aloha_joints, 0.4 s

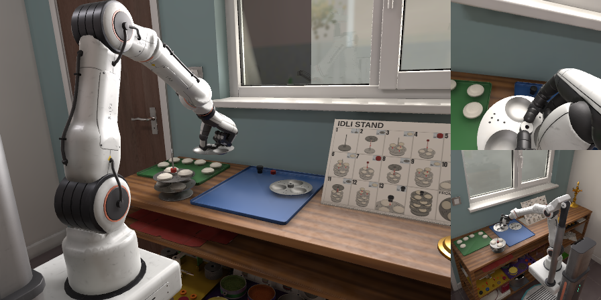R joints -10 10 111 -11 19 38, 694 149 983, 13 36 -92, 94 -34 1, 5, tips 25 47 154, 25 84 156, 9 64 89, -14 61 79, -31 59 72. Torso joints 461. Base. Camera -337 -601 1312, 80 54 -25, 54 -84 -6
[-0.174, 0.176, 1.931, -0.197, 0.333, 0.661, 0.04, 0.025, 0.047, 0.154, 0.025, 0.084, 0.156, 0.009, 0.064, 0.089, -0.014, 0.061, 0.079, -0.031, 0.059, 0.072, 0.461, 0.000, 0.000, 0.000]

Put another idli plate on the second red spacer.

[-0.374, 0.037, 1.984, -0.734, 0.576, 1.287, 0.00, 0.027, 0.061, 0.148, 0.028, 0.071, 0.149, 0.009, 0.064, 0.089, -0.014, 0.061, 0.079, -0.030, 0.059, 0.072, 0.461, 0.000, 0.000, 0.000]
